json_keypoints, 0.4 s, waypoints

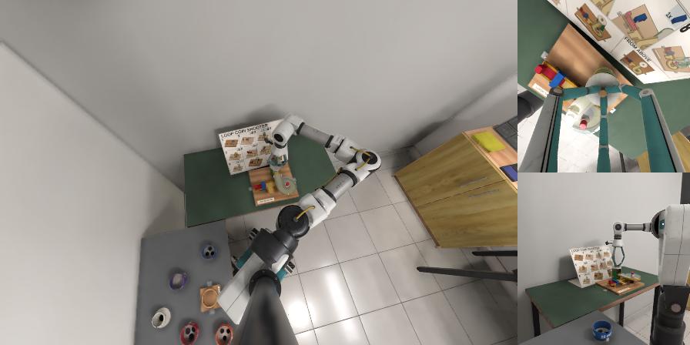R 308 -498 132, 0 1 -100, -39 -92 -1, 12, tips 0 -13 198, 9 5 198, -11 7 198. Base. Head -48 64. Camera 51 -58 1048, 29 -32 -90, -74 -67 0
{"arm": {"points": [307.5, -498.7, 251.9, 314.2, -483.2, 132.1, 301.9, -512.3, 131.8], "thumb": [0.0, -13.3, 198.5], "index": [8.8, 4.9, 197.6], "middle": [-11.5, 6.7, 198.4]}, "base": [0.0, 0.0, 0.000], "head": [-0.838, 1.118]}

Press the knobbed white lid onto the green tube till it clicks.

{"arm": {"points": [307.7, -498.7, 250.1, 312.0, -488.8, 130.1, 304.2, -507.2, 130.0], "thumb": [0.0, -5.2, 196.2], "index": [0.8, 0.3, 194.6], "middle": [-1.5, -2.2, 194.5]}, "head": [-0.836, 1.118]}
